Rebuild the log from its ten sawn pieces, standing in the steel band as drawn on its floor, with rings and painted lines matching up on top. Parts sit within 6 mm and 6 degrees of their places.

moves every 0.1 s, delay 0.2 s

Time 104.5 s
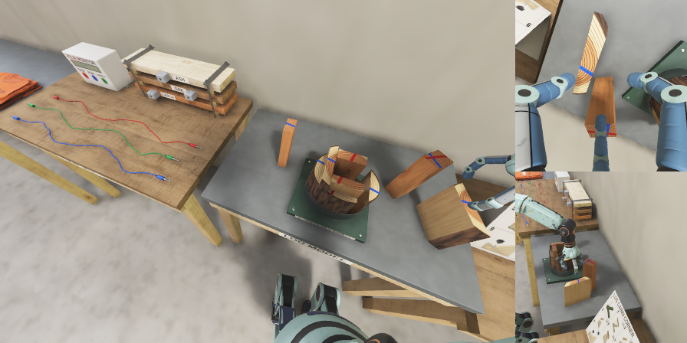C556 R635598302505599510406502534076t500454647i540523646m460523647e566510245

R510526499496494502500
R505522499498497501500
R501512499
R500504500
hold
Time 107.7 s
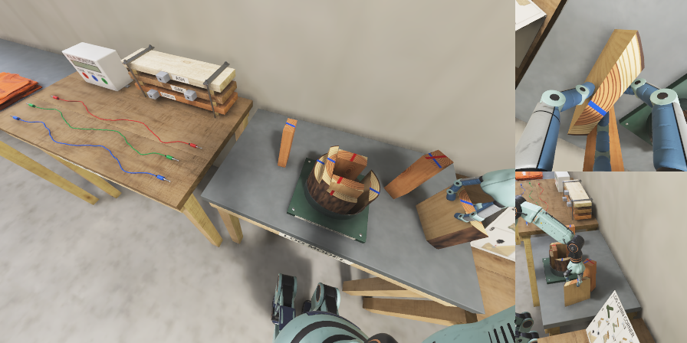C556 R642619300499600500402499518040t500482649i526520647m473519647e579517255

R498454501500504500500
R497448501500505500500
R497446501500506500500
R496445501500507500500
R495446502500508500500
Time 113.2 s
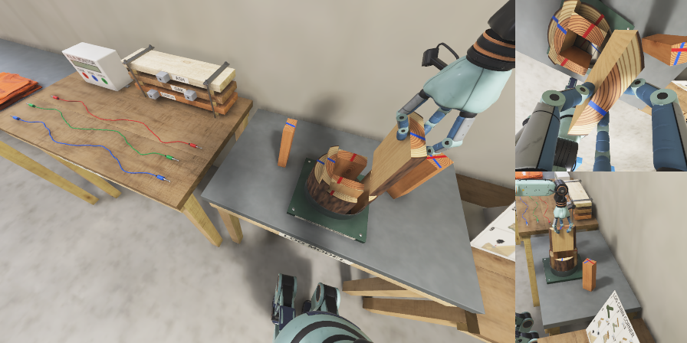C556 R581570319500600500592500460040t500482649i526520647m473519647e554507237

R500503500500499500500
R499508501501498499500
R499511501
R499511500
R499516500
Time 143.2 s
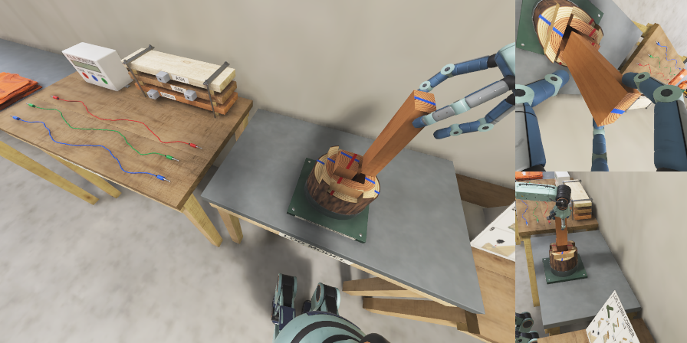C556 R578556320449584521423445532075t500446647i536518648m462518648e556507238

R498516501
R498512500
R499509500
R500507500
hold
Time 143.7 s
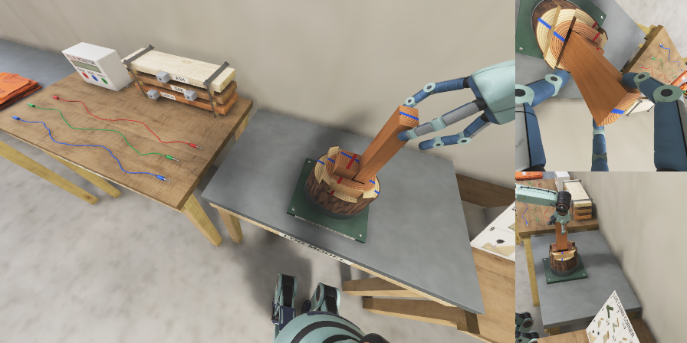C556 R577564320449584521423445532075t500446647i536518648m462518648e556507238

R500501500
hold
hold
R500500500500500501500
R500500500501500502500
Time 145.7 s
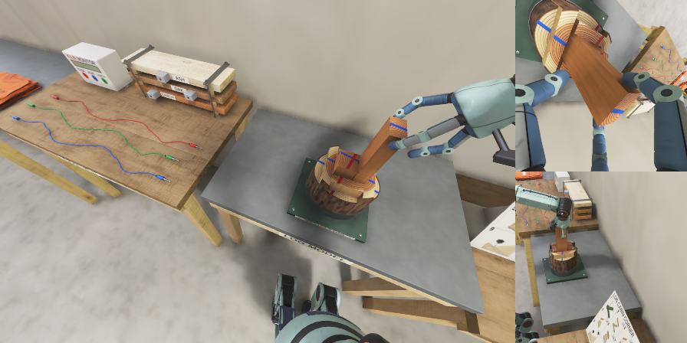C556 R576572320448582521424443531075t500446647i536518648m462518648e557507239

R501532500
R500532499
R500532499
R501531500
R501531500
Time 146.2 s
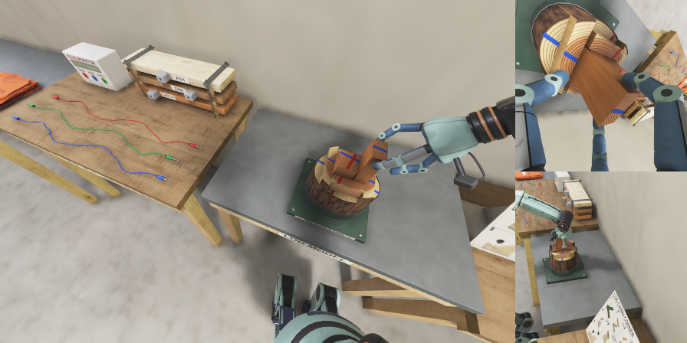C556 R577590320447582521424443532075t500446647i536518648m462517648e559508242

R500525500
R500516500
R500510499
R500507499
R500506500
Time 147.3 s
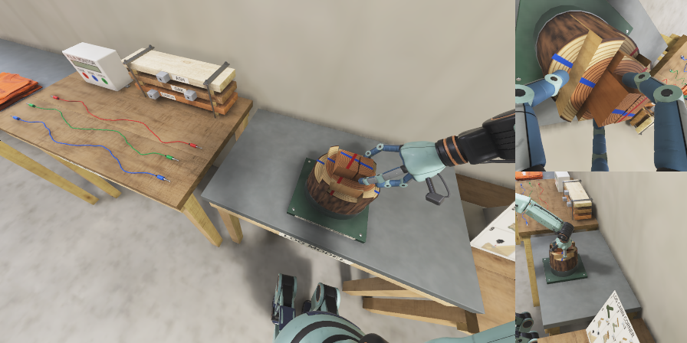C556 R577606320448582521424443532075t500446647i536518648m462518648e563510248

Ri516509500m485509500
R500501500t500499500i509506499m491506499
Ri500502499m501502499
Ri495500498m505500499
Ri495499499m506499499
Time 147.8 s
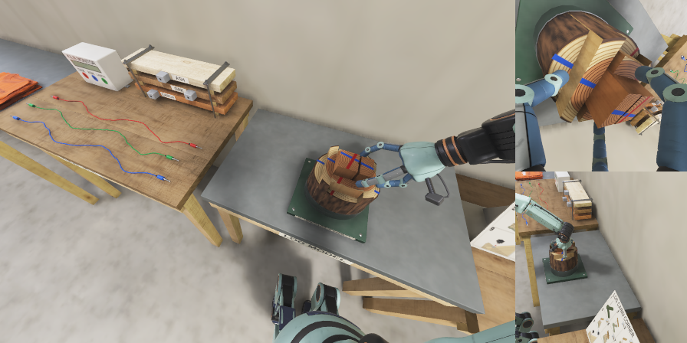C556 R577606320448582521424443532097t500446647i551527648m448526648e563511248

Rm504500500
Rm502500500
hold
hold
hold
hold
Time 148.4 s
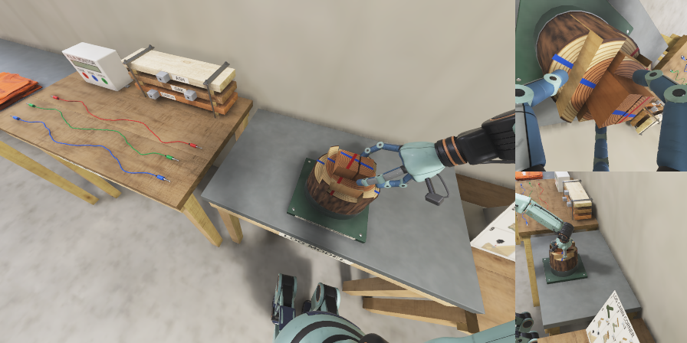C556 R577606320448582521424443532091t500445647i546526647m454526647e563511248

R502491499501501498500t500492500i508505500m492505500
R504481498501503497500t500480500i518511500m481511500
R505470496502504495500t500474500i523514500m477514500
R508462495503506493500t500482500i518511499m482511499
R511458493504508490500t500493500
R512460491504509488500t500496499
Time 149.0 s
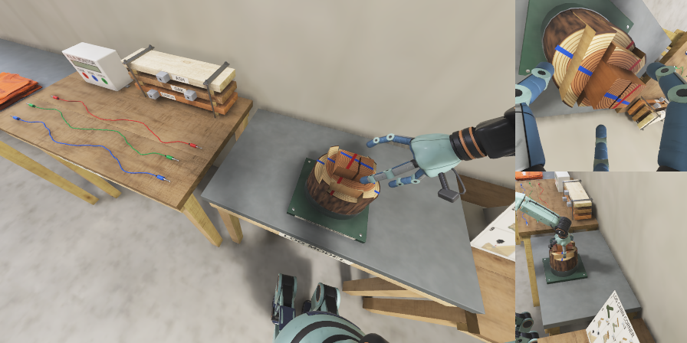C556 R579597319454585526422447534136t500423647i565538648m435538647e560508243

R513467491505510487500
R513476492506510487500t500498500
R513485492506510486500
R513492491506510486500
R513496491507511486500t500501500
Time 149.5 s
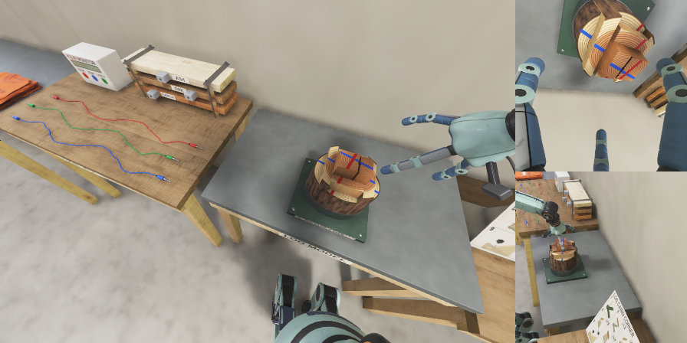C556 R587579315480589540419462544142t500417646i571541647m429541646e547505226

R513499492506511487500
R514501491506511487500
R516501491507510487500
R518500489507511487500
R519500488507511487500
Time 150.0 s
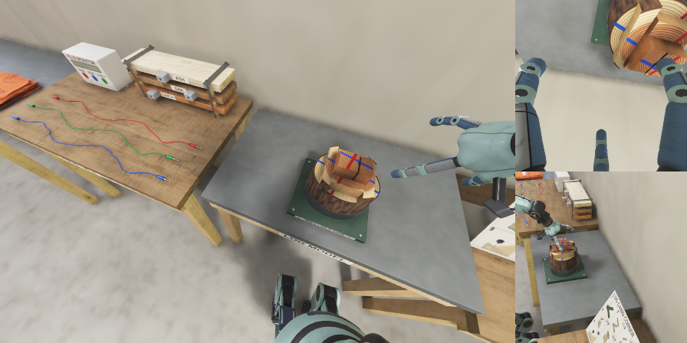C556 R595578311511585552421476556142t500418647i571541647m429541646e537506212

R523501487507512488500
R528501484507512489500
R533501482507511491500
R534501482506510493500
R529501485504508496500
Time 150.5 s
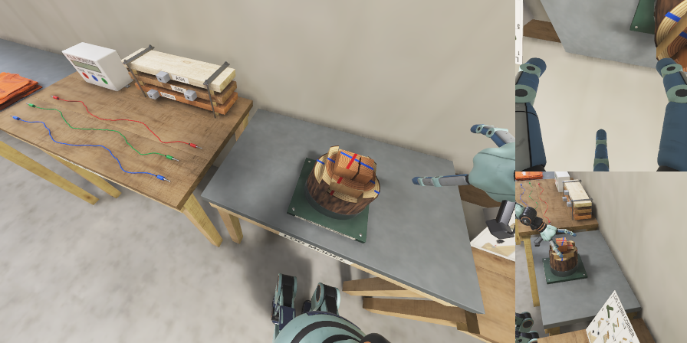C556 R609578303540572557430483569142t500418647i571541647m429541646e530508205

R521500488503505498500
R511500493502503499500
hold
hold
hold
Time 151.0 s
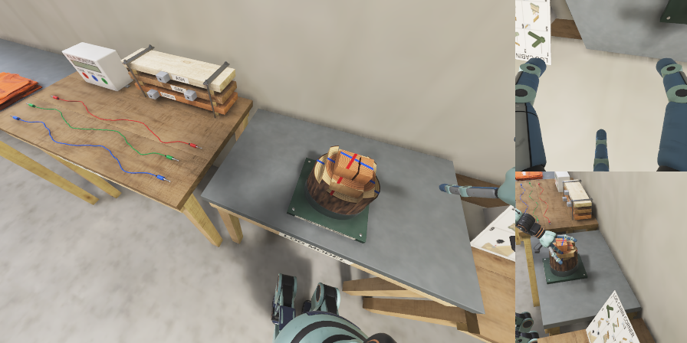C556 R620578297549566557437482575142t500418647i571541647m429541646e526508210

hold
hold
hold
hold
hold
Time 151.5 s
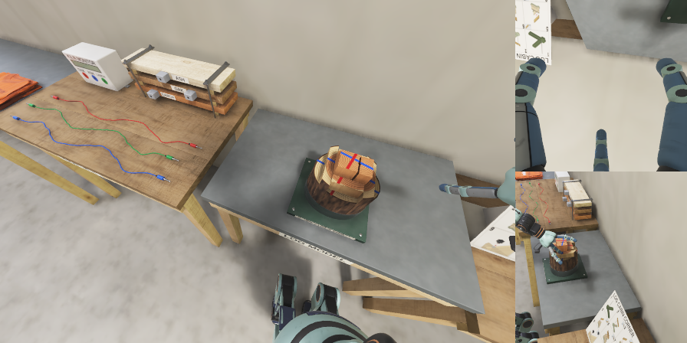C556 R620578297550566557437482575142t500418647i571541647m429541646e526508210

hold
hold
hold
hold
hold
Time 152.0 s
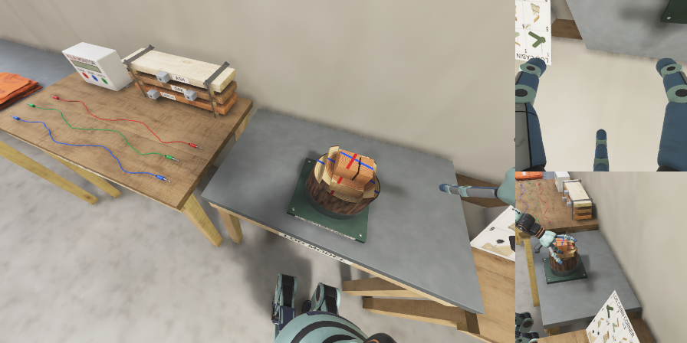C556 R620578297550566557437482575142t500418647i571541647m429541646e526508210

done
